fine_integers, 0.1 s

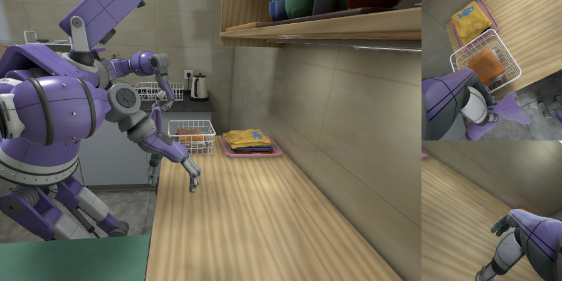R 395 -310 203, 0 0 -100, 100 -5 0, 83, tips 15 -2 125, 21 96 126, 4 96 126, -13 96 122. L 271 331 204, -51 -10 -85, -84 -16 52, 3, tips 9 -31 125, 22 -48 125, 8 -51 126, -13 -49 123. Base. Camera 451 -825 528, 6 92 -38, 100 -5 4
39482,-30979,20286,-22700,-21675,11,8294,1487,-195,12481,2076,9590,12570,369,9608,12569,-1269,9647,12181,27124,33089,20444,20670,-17026,-4826,336,931,-3135,12479,2152,-4835,12503,805,-5109,12555,-1311,-4878,12283,0,0,0

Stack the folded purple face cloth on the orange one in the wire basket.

39478,-30979,20290,-22700,-21675,9,8280,1496,-126,12481,2071,9537,12563,374,9562,12568,-1264,9609,12175,27843,33265,19623,20746,-17066,-4786,0,2064,-7739,10117,1789,-2453,11205,484,-3809,11839,-1262,-4755,12186,-1,3,-4
